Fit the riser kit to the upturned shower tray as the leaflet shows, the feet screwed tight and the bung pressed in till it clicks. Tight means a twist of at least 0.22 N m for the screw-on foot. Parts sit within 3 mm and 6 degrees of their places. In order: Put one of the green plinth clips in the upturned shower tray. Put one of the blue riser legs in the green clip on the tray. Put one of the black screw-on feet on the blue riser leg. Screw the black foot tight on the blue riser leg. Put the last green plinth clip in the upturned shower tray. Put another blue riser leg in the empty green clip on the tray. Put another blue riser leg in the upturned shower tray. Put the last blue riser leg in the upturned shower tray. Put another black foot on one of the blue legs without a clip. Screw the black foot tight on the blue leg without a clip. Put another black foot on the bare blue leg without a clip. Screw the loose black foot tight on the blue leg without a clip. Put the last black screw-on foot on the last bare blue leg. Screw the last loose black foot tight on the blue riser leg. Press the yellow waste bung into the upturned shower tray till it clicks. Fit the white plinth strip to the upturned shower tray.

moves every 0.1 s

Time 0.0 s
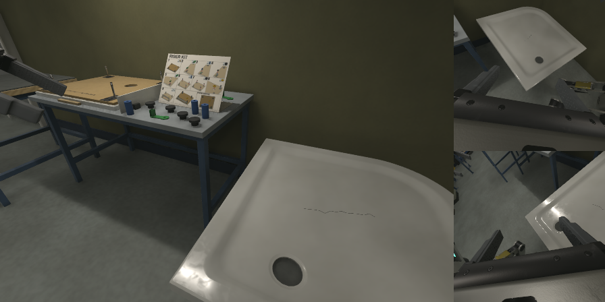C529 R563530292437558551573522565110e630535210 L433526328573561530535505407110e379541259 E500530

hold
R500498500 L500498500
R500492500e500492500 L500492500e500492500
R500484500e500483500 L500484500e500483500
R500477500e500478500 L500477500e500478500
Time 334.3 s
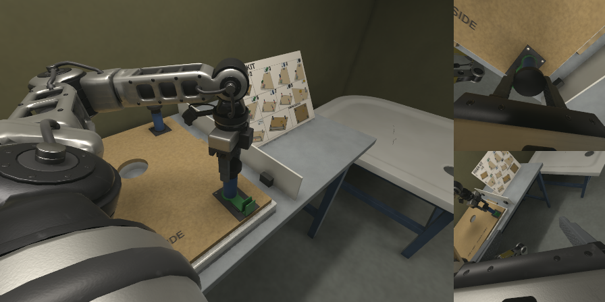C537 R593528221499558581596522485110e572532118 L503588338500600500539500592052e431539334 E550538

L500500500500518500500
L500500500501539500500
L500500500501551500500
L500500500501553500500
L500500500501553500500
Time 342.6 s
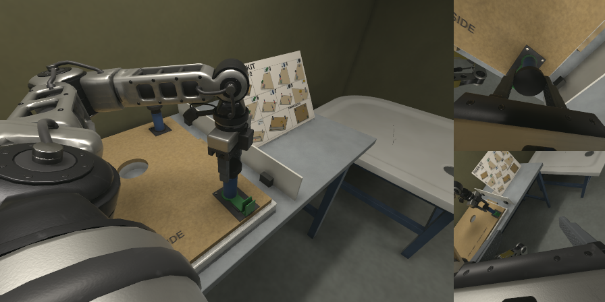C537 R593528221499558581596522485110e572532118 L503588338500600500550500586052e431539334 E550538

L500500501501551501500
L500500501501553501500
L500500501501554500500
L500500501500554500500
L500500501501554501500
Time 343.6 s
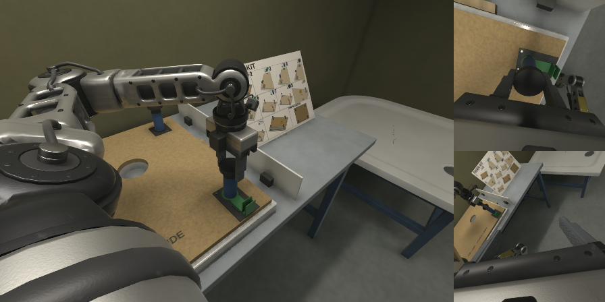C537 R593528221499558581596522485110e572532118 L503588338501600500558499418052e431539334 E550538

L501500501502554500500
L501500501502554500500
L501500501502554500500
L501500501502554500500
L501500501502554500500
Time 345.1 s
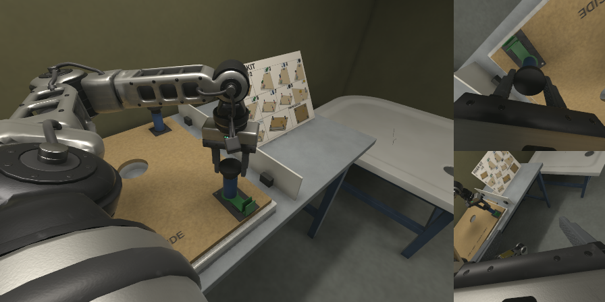C537 R593528221499558581596522485110e571532118 L503588338500600501401500515052e431539334 E550538

hold
hold
L500500499500507501500
L500500500500516501500
L500501499500522501500
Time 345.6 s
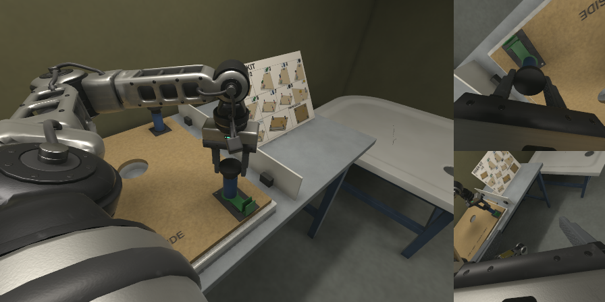C537 R593528221499558581596522485110e571532118 L503588338500600501402500520052e431539334 E550538

L500501499500522501500
L499501500500515501500
L500501500
hold
hold
L500501500500504500524
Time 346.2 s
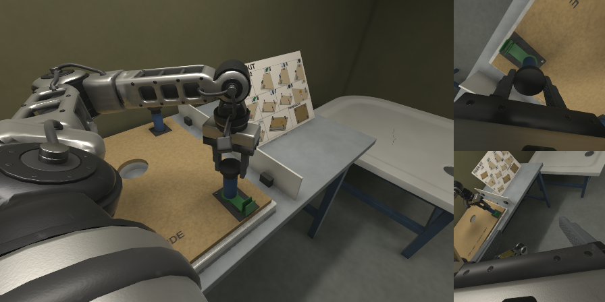C537 R593528221499558581596522485110e571532118 L503588338499600501407499537052e431540335 E550538

hold
hold
hold
hold
hold
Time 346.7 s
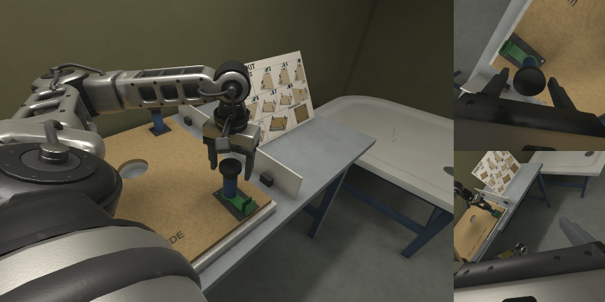C537 R593528221499558581596522485110e571532118 L503589338499600501408499540076e431540334 E550538

L500490500
L500478500
L500464500
L500454500
L500449500499501500500
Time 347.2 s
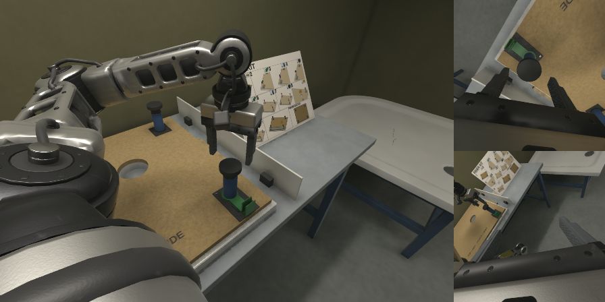C537 R593528221499558581596522485110e571532118 L503574338500600501408499540076e434538336 E550538

L500450500e515492508
Re498499500 L500460500500501501500e512484506
L500469499500501501500
L500473500500501500500
L500474500500501500500e500475498
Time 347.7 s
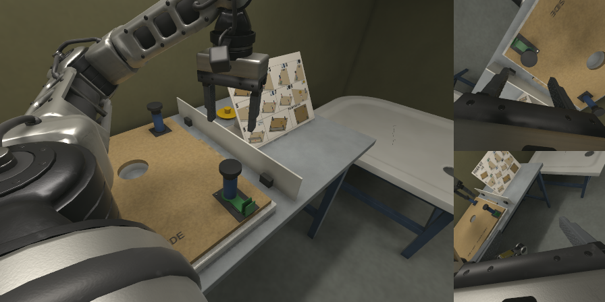C537 R592528221499558581596522485110e571532117 L503554338499600501409499542076e439531338 E550538

L500475500500501500500e498471496
L500478500e499476496
L500487500e499486497
hold
hold
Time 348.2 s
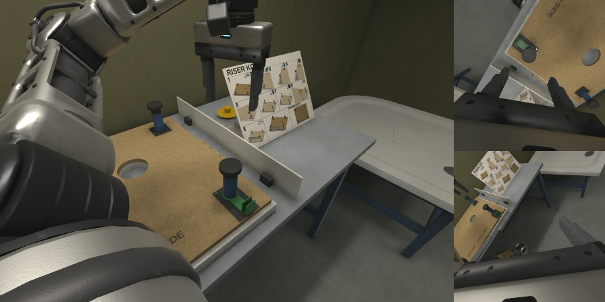C537 R593528221499558581596522485110e572532118 L503544338499600501410499543076e438521337 E550538

hold
B503500500
B511500500
B521500499
B532500499
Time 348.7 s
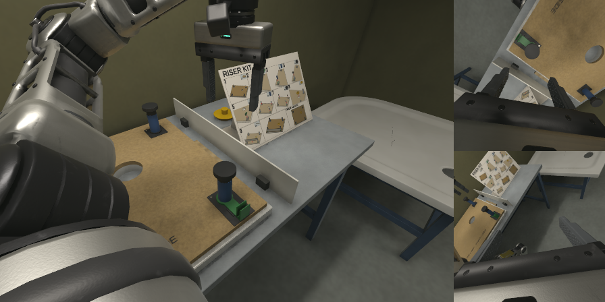C537 R593528221499558581596522485110e572532118 L503544338500600501410499543076e439521337 E550538

B541500499
B549500498
B556500498
B562500498
B565500498
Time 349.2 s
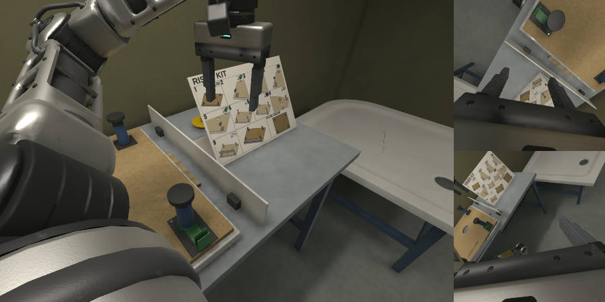C537 R593528221499558581596522485110e569532115 L503544338499600501410499543076e435521334 E550538

B566500498
B566500498
B565499498
B562499498
B557500498
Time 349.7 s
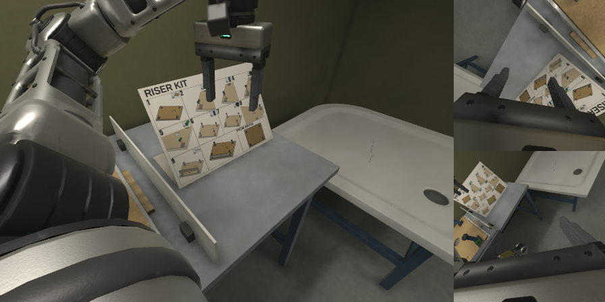C537 R592528221499558581596522485110e571532118 L503544338499600501410499543076e438521337 E550538

B551500498
B543500499
B534500499
B524500499
B514500499
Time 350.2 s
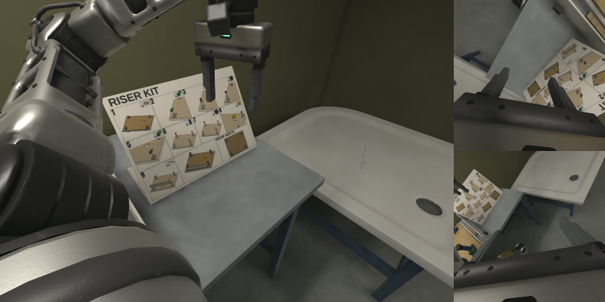C537 R592528221499558581596522485110e571532117 L503544338499600500410499543076e437521336 E550538

B505500503
B500500515
B499500533
R500500501 L499500501 B500500549
R500500502 L499500501 B500500558
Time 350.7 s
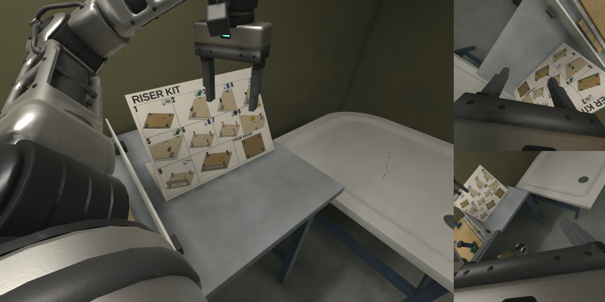C537 R593528221499558581596522485110e569532116 L503544338499600501410499543076e441521338 E550538

L499500500 B500500559
B500500553
B501500541
B501500523
R500500499 L501500500
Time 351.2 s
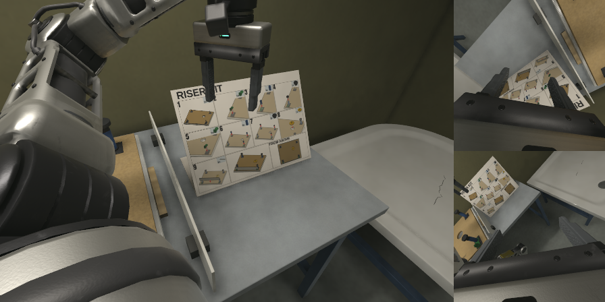C537 R592528221499558581596522485110e572532118 L502544338500600501410499543076e438521337 E550538

R500500498
hold
hold
hold
L500500501500499500500
L502499503499496498500
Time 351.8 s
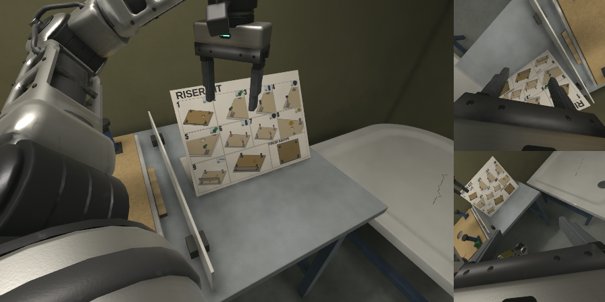C537 R592528221499558581596522485110e572532118 L503544338499600501409499542076e438521337 E550538

L505497509497490495500
L508496516496483492500
L510494524494475489500
L511493533492468487500e496510500
L509492541489463485500e496511500
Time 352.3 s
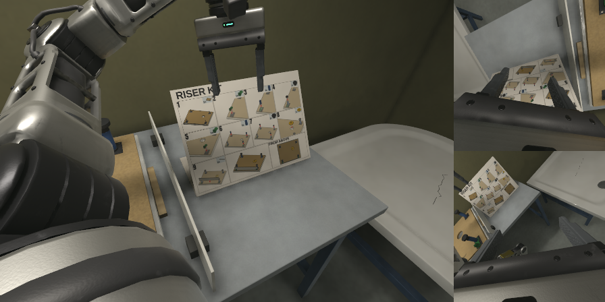C537 R592528221499558581596522485110e572532118 L507541349517598494402517505076e437523337 E550538

L504492549487458484500e494511499
L497492556486454484500e493509498
L490494562485451484500e492508497
L481495565484450483500e491507497
L472498565483450484500e490508496
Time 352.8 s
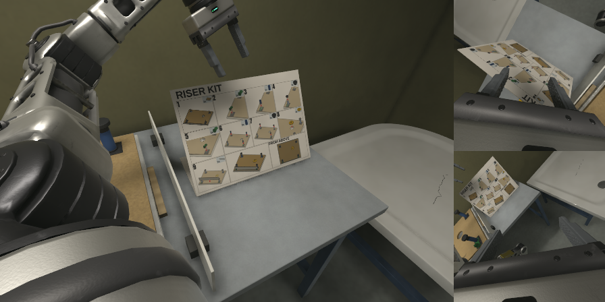C537 R592527221499558581596522485110e572532118 L503538379551586499443532424076e433528335 E550538

L464501563483452485500e491507496
L459504558485456486500e491506497
L457506551486460487500
L458507542488465488500
L462506533491471490500
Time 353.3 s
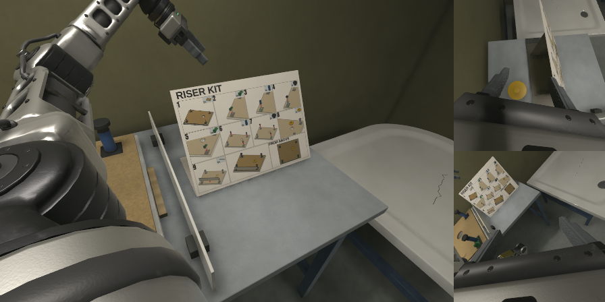C537 R592528221499558581596522485110e572532118 L482540408564574522522510403076e429531333 E550538

L469505523493478493500
L479503514496486496500
L491501507498494498500
hold
hold
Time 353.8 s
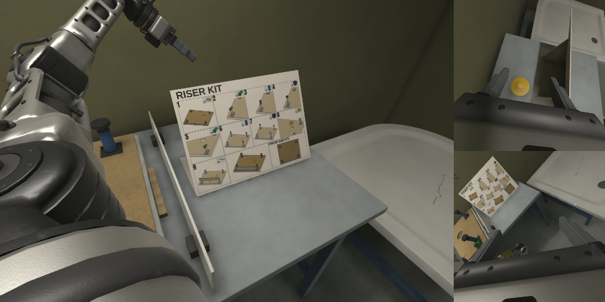C537 R592528221499558581596522485110e572532118 L472542416564571531544499410076e428531333 E550538

L500500500
hold
L500506500500500500480
L500516500
L500530500
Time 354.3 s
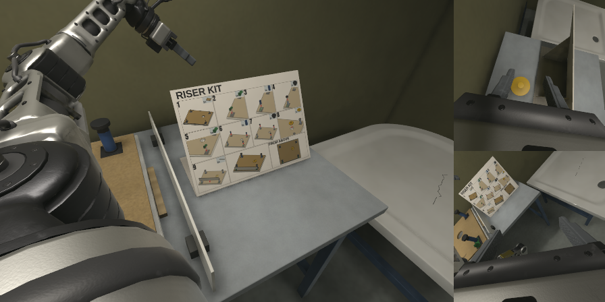C537 R592528221499558581596522485110e572532118 L472547416563571531544500410056e427532332 E550538

L500544500
L500553499
L499556499
L499556500
L499555500500499500500
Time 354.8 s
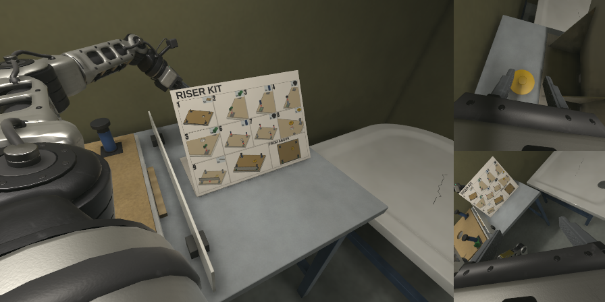C537 R592528221499558581596522485110e572532118 L472573415564571531544500410056e421534328 E550538

L500555500
L500555500
L500548501
L502534501
L503519501
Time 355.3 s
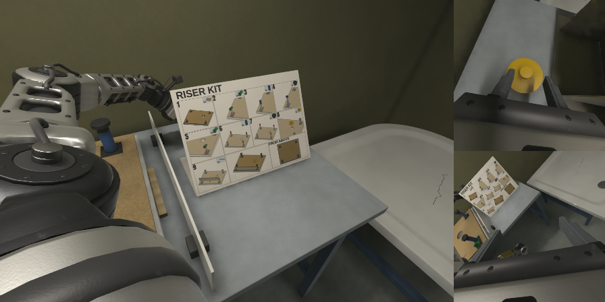C537 R592528221499558581596522485110e572532118 L473600416563571531545500411056e425538331 E550538

hold
hold
hold
hold
L506507506
L512515511501501500500
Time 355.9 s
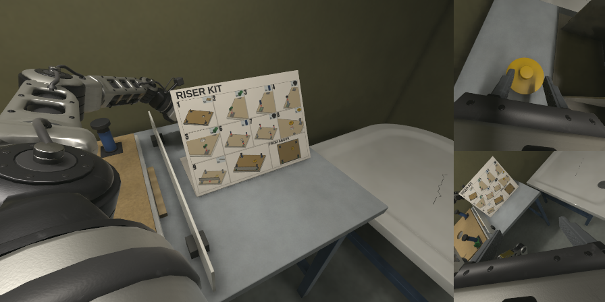C537 R592528221499558581596522485110e572532118 L474602417563571532545500411056e428539332 E550538

L515524510
L514528507
L510522505
L506513503
L502506501
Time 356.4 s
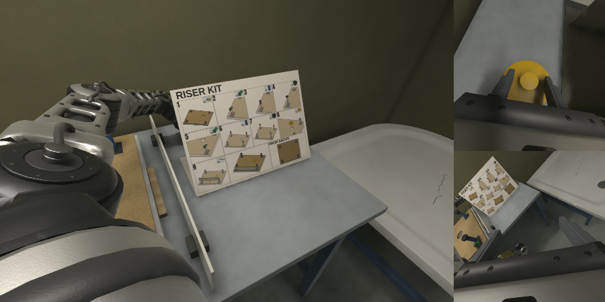C537 R592528221499558581596522485110e572532118 L480613421564570531544500410056e438547337 E550538

hold
hold
hold
L500500500500500500460
L500500500500500500460
L500500500500500500460
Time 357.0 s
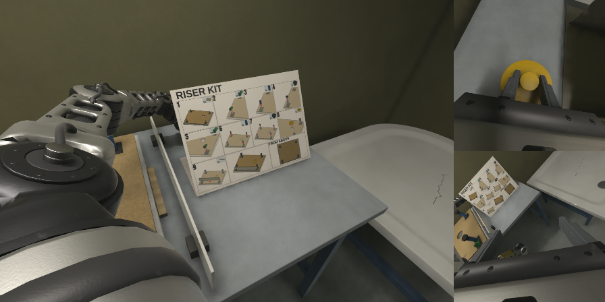C537 R592528221499558581596522485110e572532118 L480613421564570532544501410033e438548337 E550538

L500500500500500500490
L500500500500500500490
L500500500500500500490
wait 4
L500490500
L500479501
L499465501
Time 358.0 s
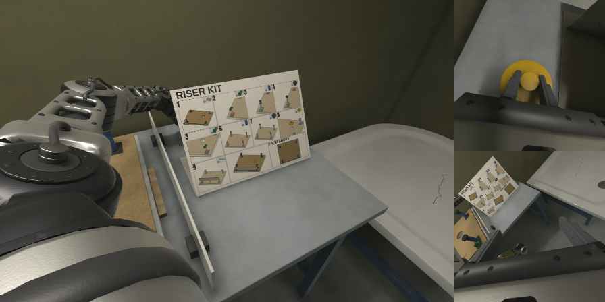C537 R592528221499558581596522485110e572532118 L480607421563571532544501410032e436545336 E550538

L500455500
L500448499
L501446500
L500446500
L500446500
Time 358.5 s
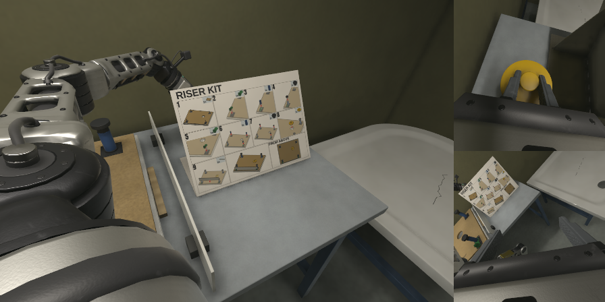C537 R592528221499558581596522485110e572532118 L480579421563571532544501410032e429537333 E550538

L500446500
L501448500500500500500
L501458500
L500471500
L500486500
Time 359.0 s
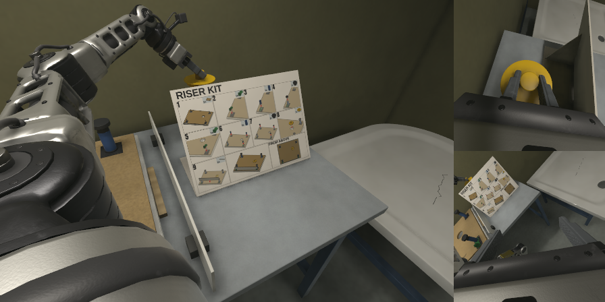C537 R592528221499558581596522485110e572532118 L480557421563571532544501410032e430533334 E550538

hold
hold
hold
L500500500
B500500507
B500500520
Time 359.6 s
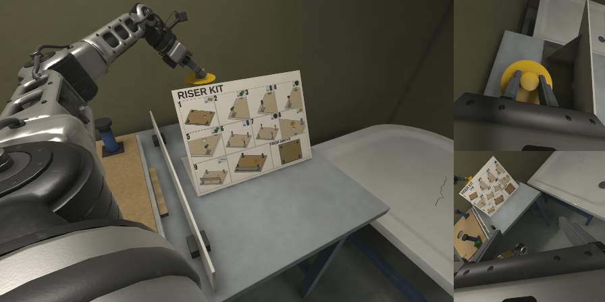C537 R592528221499558581596522485110e571532117 L480557421563571532544501410032e431533335 E550538

B500500535
L498500500 B500500547
R500500501 L498500500 B500500557
B500500565
L499500500 B500500571
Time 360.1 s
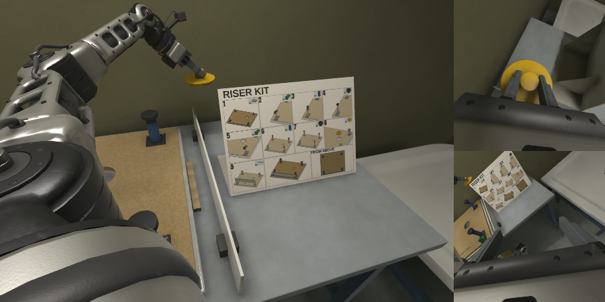C537 R593528221499558581596522485110e572532118 L480557421563571532544501410032e430533334 E550538

B500500573
B500500572
B500500568
B500500561
B500500552
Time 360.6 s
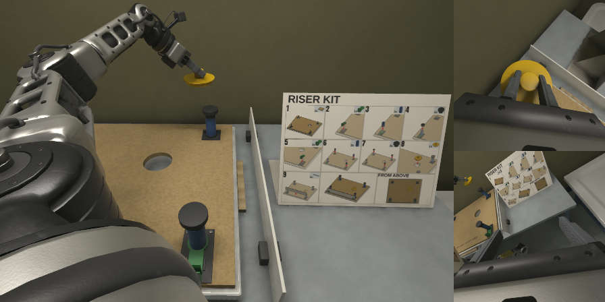C537 R593528221499558581596522485110e572532118 L479557421563570532544501410032e430533334 E550538

B500500540
L501499500 B500500527
L502499500 B500500513
R500500499 L503500500
L502500500
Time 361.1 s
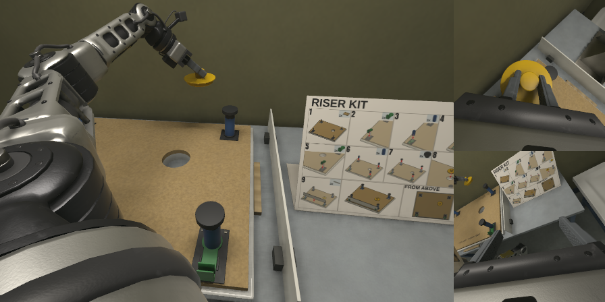C537 R592528221499558581596522485110e572532118 L480557421563571532544501410032e430533334 E550538

hold
hold
L497500489500497500500
L494500476500494500500
L490499463500491500500
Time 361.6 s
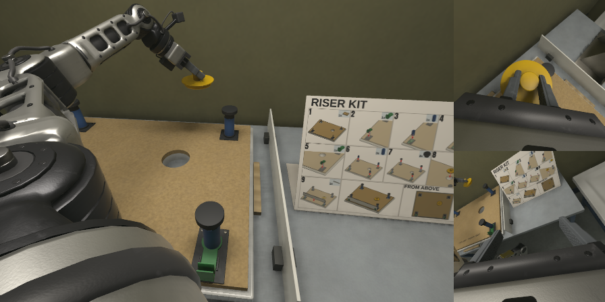C537 R592528221499558581596522485110e572532118 L478557414561571536550501413032e423533330 E550538

L489499455499489500500
L489500449499488500500
L488501447500488499500
L487501446499487499500e469497453
L487501447499487500500e474496452
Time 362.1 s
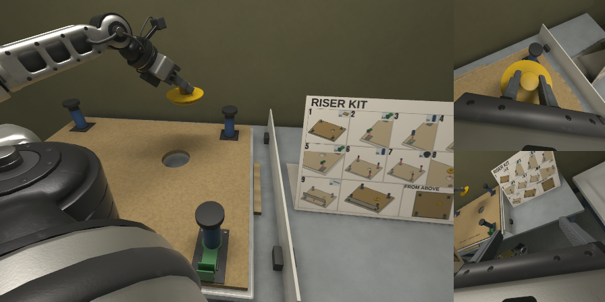C537 R592528221499558581596522485110e572532118 L472557386551570549569500428032e402531305 E550538

L489503449499488500500e479494453
L490507452499489500500e483494454
L492515458499491500500e489497461
L494524464499493500500
L498533471500495500500
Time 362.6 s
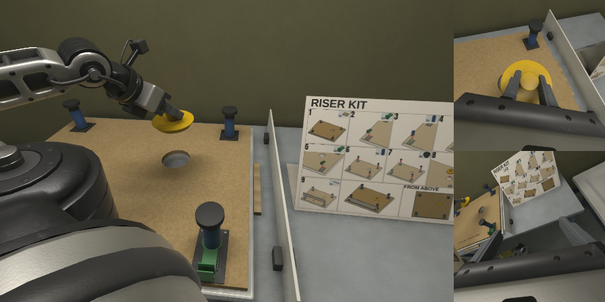C537 R592528221499558581596522485110e572532118 L468565363542571557581500441032e394529282 E550538

L501541476500497500500
L503547481499498500500e497508490
L504550484e499517498
L505544487500500500500e499518501
L504533490
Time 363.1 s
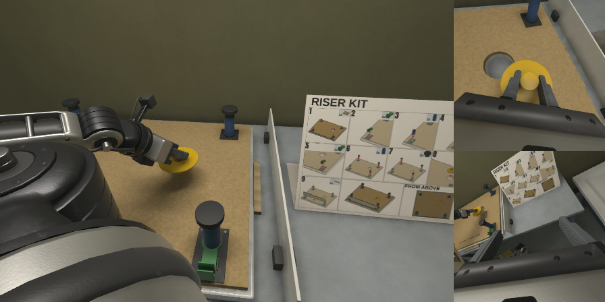C537 R592527221499558581596522485110e572532118 L470587354541571558582500443032e393533277 E550538

L502519495
hold
hold
hold
hold
hold
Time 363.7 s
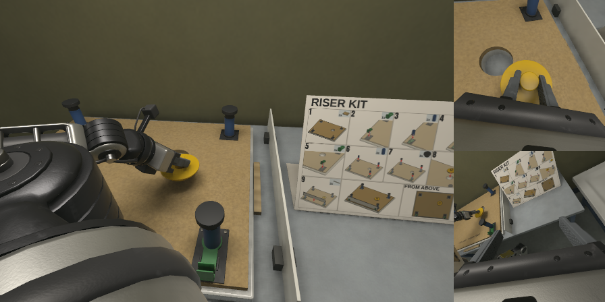C537 R592528221499558581596522485110e572532118 L471592353540571558582500443032e394536277 E550538

L497502507
L493504517
L489507529
L485509537
L484509541501500500500
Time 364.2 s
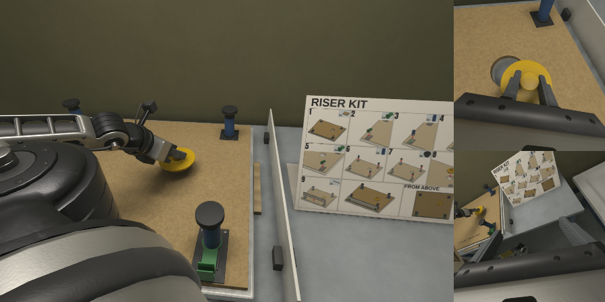C537 R592528221499558581596522485110e572532118 L465596366541571558582500443032e395534285 E550538

L484509539
L488511529
L493512518
L496510508
L499507502
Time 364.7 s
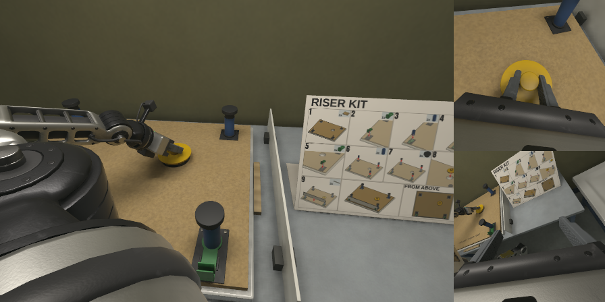C537 R592527221499558581596522485110e572532118 L460601378541570558582500443032e397532295 E550538

hold
hold
hold
hold
L500502500
L500505500
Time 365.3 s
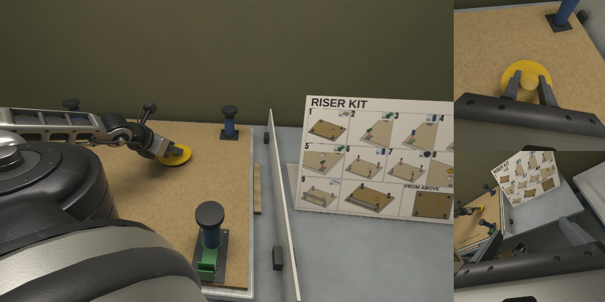C537 R592528221499558581596522485110e572532118 L461603378540570559582500443032e398532295 E550538

L500508500
L500509499
L500508500
L500507500
L500505500
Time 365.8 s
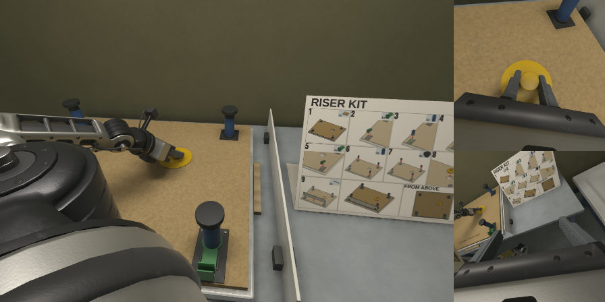C537 R592528221499558581596522485110e572532118 L461606378541570559582501443032e398535296 E550538

L499506499
L499506500
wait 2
L499502500
L499498499
L500497499
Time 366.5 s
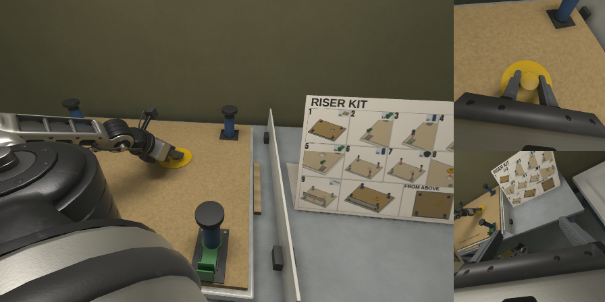C537 R592528221499558581596522485110e572532118 L461606378541570559582500443032e398534296 E550538

hold
hold
hold
L500499500
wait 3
L500500500
hold
hold
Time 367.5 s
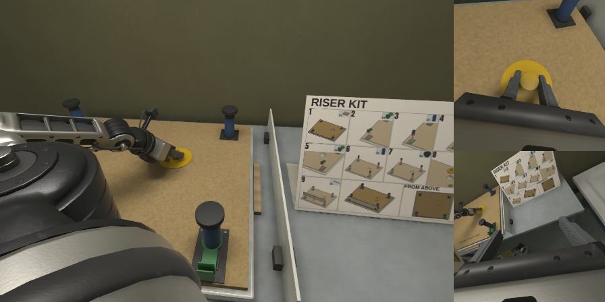C537 R592528221499558581596522485110e572532118 L461606378540570558582500443032e398534296 E550538

hold
L500500500500500500524
hold
hold
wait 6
L499500499
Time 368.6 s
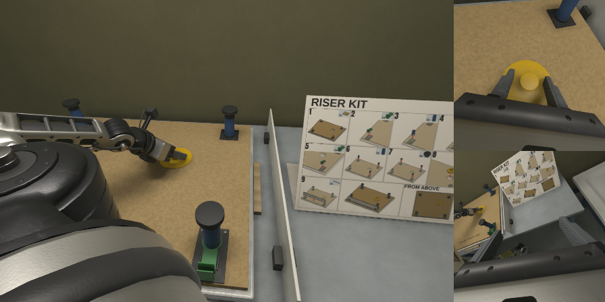C537 R592528221499558581596522485110e572532118 L461606378540570558582500443056e398534296 E550538

hold
hold
L500498500
L498489497
L495478493
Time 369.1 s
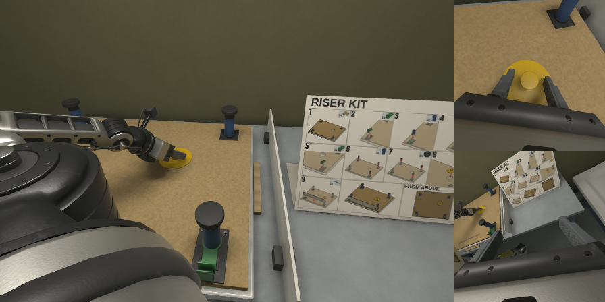C537 R592527221499558581596522485110e572532118 L460604377540570558582500443056e397533295 E550538

L493465490
L493455491
L496449494
L499448498e498487483
L503450500e499494489
